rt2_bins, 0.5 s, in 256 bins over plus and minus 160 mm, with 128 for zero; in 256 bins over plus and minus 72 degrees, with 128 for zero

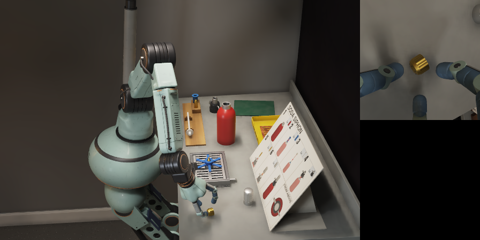R 223 -416 55, 39 18 -90, 73 -66 18, 43, tips 0 -30 146, 26 15 147, -26 15 146. Base. Camera 169 -1586 1124, -1 85 -52, 100 -1 -5

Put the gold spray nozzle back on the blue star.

0 121 128 123 135 102 119 177 128 128 128 128 128 128 128 128 128 128 128 128
